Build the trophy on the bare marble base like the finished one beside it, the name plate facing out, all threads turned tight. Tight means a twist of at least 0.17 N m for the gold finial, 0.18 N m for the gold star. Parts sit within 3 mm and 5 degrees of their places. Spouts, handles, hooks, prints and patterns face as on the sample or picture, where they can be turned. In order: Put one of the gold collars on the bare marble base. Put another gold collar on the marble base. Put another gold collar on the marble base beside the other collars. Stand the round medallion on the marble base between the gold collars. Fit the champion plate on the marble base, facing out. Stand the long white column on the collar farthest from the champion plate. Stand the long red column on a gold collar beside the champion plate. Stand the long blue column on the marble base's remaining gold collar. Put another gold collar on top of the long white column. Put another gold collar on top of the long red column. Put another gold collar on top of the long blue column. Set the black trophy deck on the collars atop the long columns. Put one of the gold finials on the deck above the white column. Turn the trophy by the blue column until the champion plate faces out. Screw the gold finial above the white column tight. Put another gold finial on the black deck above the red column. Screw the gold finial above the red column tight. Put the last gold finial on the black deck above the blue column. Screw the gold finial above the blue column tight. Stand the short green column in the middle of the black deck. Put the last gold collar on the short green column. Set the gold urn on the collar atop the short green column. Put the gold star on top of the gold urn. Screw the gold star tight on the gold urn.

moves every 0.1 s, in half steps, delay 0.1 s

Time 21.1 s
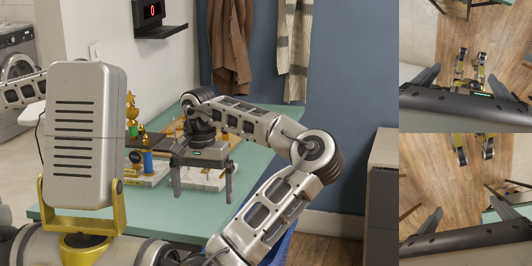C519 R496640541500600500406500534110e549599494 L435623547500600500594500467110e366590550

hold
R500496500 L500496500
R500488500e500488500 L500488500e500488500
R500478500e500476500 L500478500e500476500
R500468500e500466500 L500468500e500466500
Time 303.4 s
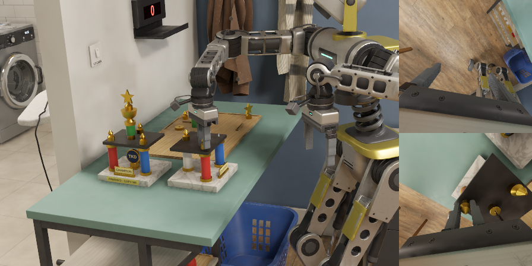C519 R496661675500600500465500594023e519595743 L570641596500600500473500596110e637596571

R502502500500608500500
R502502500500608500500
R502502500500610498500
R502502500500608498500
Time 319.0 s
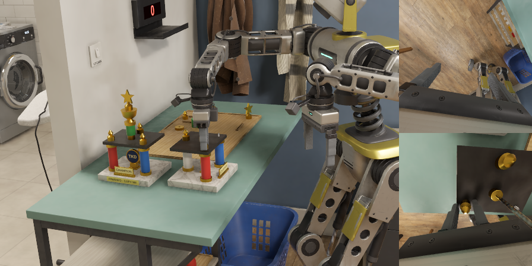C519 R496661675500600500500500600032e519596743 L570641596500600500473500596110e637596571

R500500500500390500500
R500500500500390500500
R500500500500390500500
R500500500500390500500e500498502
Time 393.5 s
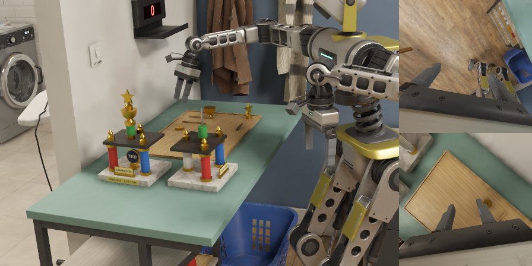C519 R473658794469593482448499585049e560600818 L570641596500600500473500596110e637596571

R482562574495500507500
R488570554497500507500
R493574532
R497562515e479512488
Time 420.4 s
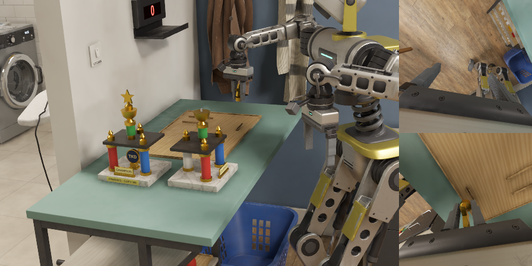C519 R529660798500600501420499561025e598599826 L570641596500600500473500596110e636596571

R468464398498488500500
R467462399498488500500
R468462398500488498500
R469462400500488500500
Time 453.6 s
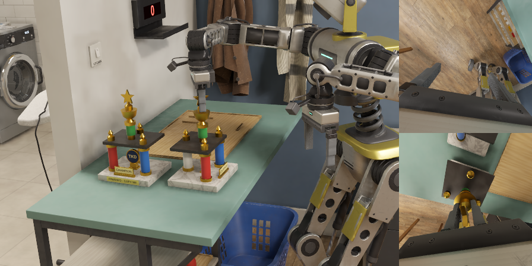C519 R496636692501600500495500600025e520588759 L570641596500600500473500596110e636596571

R494500501500538502537
R494500501500518502500
hold
hold
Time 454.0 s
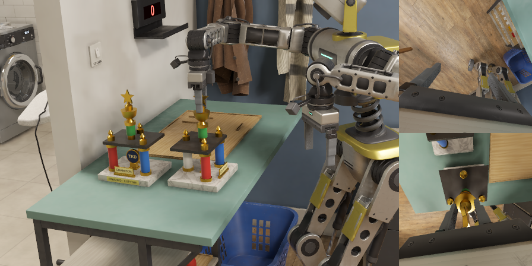C519 R495636692500600500526500596054e520588759 L570641596500600500473500596110e636596571

hold
hold
R500500502500456500500
R498500502500412500500
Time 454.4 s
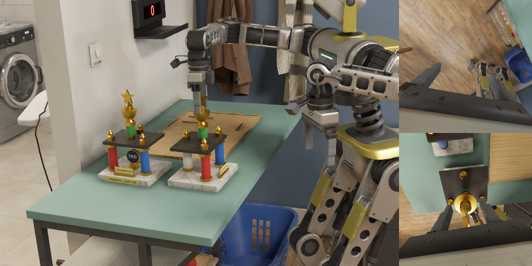C519 R495636692500600500523500597062e520587760 L570641596500600500473500596110e636596571

R498500500500396500500
R500500500500396500500e500496498
R502500500500394500500
R500500500500394500500
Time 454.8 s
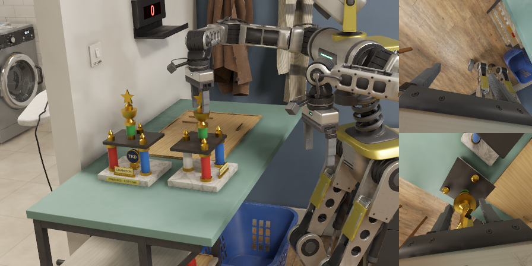C519 R495636692500600500449500586062e520588760 L570641596500600500473500596110e636596571

R500502500500394498500
R500500500500394498500
R500500500500394500500
R500500500500394500500
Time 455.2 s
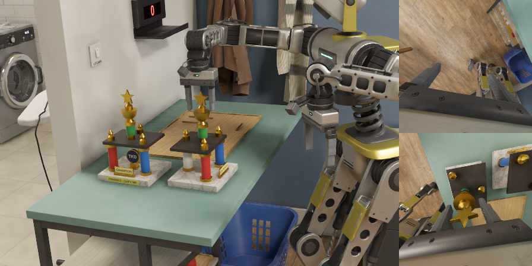C519 R495636692501600500403501523062e520589759 L570641596500600500473500596110e637596571

R502500500500394500500
R502500498500394500500
R500500500500394500500
R500500500500394500500
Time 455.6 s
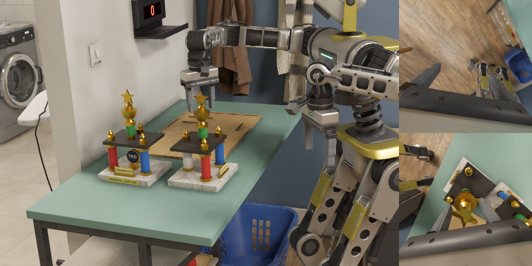C519 R495636692500600501415501447062e519590759 L570641596500600500473500596110e637596571

R500500500500394498500
R500500500500402498500
R500500500498440500500
R500500500500478500500
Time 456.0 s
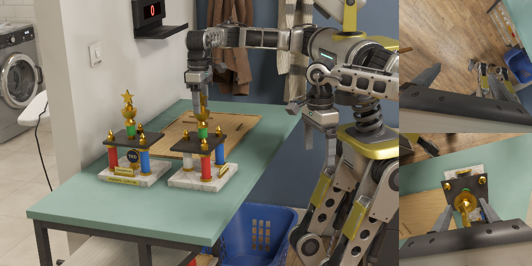C519 R495636692501600500472501404062e519591759 L570641596500600500473500596110e637596571

R500500500500496500500
R500500500500500500460
R500500500500502500460
R500500500500502500460
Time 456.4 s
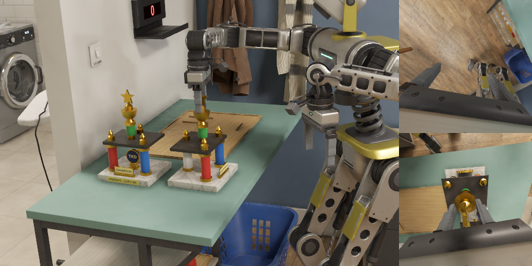C519 R495636692500600500476500403030e519591759 L570641596500600500473500596110e637596571

R500500500500500500490
R500500500500506500490
R500500500500544500490
R500500500500584500500
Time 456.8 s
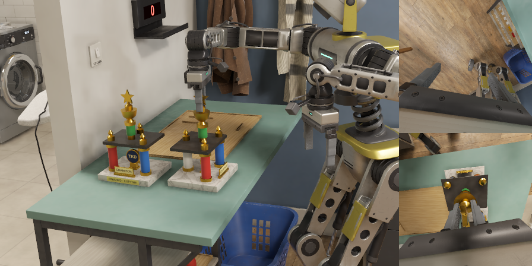C519 R495636692500600500470500405025e519591759 L570641596500600500473500596110e637596571

R500500500500602500500e500492498
R500500500500604500500
R500500500502606500500
R500500500502606500500
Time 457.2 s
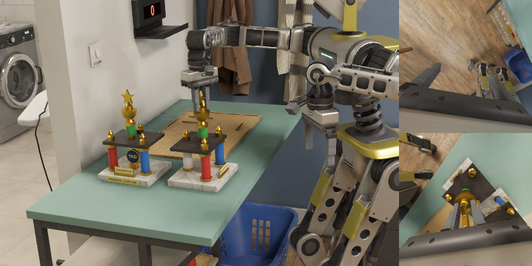C519 R495636692500600500413500450025e519590759 L570641596500600500473500596110e637596571

R500500498500606500500
R498500498500606500500
R498500498500606500500
R498500498500606500500e502488502
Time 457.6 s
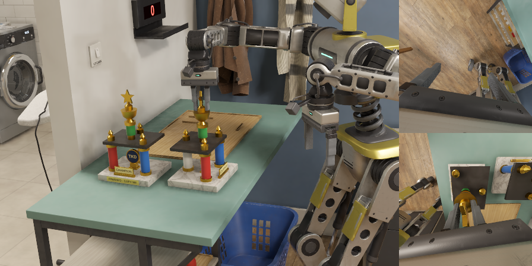C519 R495636692501600500404501527025e519590759 L570641596500600500473500596110e637596571

R498500498500606500500
R496500499500606502500
R496500499502606502500
R496500499502606502500
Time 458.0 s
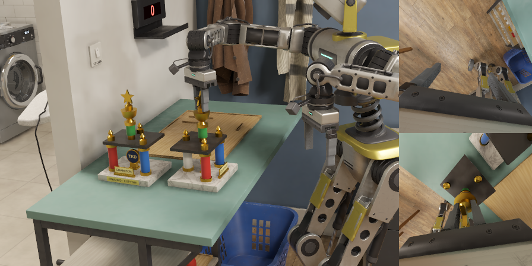C519 R496636692501600500451500587025e520588760 L570641596500600500473500596110e636596571

R496500499500596502500
R496500501500582502500
R494500501500558502500
R494500501500536502537
